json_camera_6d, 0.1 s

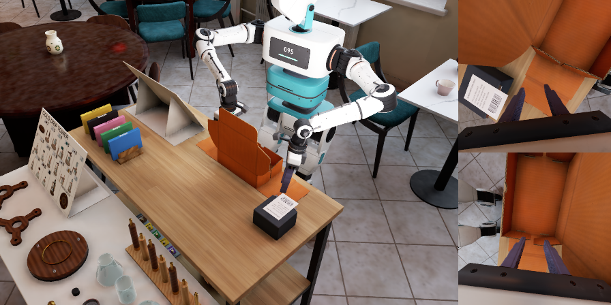R -2 -56 1718, 0 77 63, -72 43 -54, 49. L 217 130 1540, -19 84 51, 17 -49 86, 52. Base. Camera 1943, 1 -77 -64
{"right": {"position": [-0.002, -0.056, 1.718], "rotation": [0.690, 0.460, -0.560, -0.724, 0.434, -0.536], "gripper": 0.049}, "left": {"position": [0.217, 0.130, 1.540], "rotation": [-0.966, -0.255, 0.051, 0.174, -0.486, 0.856], "gripper": 0.052}, "base": [0.000, 0.000, 0.000]}

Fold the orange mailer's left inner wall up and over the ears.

{"right": {"position": [-0.002, -0.049, 1.726], "rotation": [0.691, 0.461, -0.556, -0.723, 0.444, -0.529], "gripper": 0.050}, "left": {"position": [0.244, 0.143, 1.526], "rotation": [-0.988, -0.044, -0.145, -0.098, -0.544, 0.833], "gripper": 0.052}, "base": [0.000, 0.000, 0.000]}
